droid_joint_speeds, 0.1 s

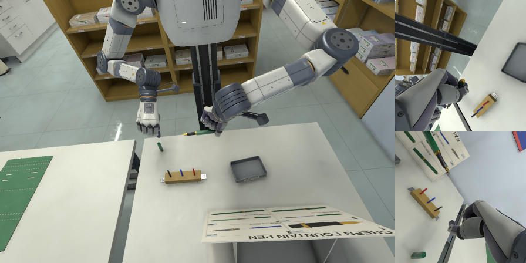R joints -15 40 -28 136 -15 -70 36, 386 -225 177, 23 -24 -94, 96 18 19, 0, tips 37 41 118, 20 42 64, 6 40 64, -10 37 61, -22 37 58. L joints 65 25 -81 93 -81 84 48, 438 -1 222, 18 -44 -88, 97 -9 24, 0, tips 36 -60 113, 21 -42 66, 5 -40 64, -10 -37 59, -22 -37 55. Torso joints 907. Base. Camera 863 4 755, -64 -7 -76, 2 99 -11

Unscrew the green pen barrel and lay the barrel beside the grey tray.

[0.32, -0.69, -0.31, -0.36, -0.85, -0.47, 0.04, 1.00, 0.000, 0.000, 0.000, 0.000, 0.000, 0.000, 0.000, 0.000, 0.000, 0.000, 0.000, 0.000, 0.000, 0.000, 0.000, 0.18, -0.29, -0.20, 0.17, -0.44, 0.01, 0.52, 1.00, 0.000, 0.000, 0.000, 0.000, 0.000, 0.000, 0.000, 0.000, 0.000, 0.000, 0.000, 0.000, 0.000, 0.000, 0.000, 0.006, 0.000, 0.000, 0.00]
